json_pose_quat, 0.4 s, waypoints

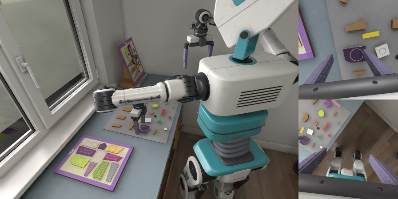R 370 40 1151, 0 0 -100, 0 -100 0, 128. L 284 409 815, 0 0 -100, 86 -51 0, 90. Base. Camera -491 485 1590, 80 -14 -59, -21 -98 -4
{"right": {"position": [0.370, 0.040, 1.151], "rotation": [0.001, -1.000, 0.001, -0.001], "gripper": 0.128}, "left": {"position": [0.284, 0.409, 0.815], "rotation": [0.002, -0.868, -0.496, -0.001], "gripper": 0.090}, "base": [0.000, 0.000, 0.000]}

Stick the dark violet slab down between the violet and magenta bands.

{"left": {"position": [0.297, 0.388, 0.813], "rotation": [0.001, -0.869, -0.495, -0.001]}}
